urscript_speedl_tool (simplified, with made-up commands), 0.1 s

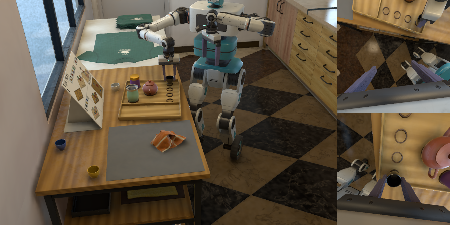R -26 995 1982, 0 99 17, -100 0 -1, 51. L 221 836 1899, 0 100 0, -44 0 90, 128. Base. Camera 1872, -2 53 85, 100 3 0

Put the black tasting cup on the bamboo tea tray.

right: speedl(in_tool([0.009, 0.003, 0.034, 0.00, 0.00, 0.00]), a=5)
right: rq_move(162)
left: speedl(in_tool([0.000, 0.000, 0.000, 0.00, 0.00, 0.00]), a=5)
left: rq_move(0)
set_base([0.000, 0.000, 0.00])
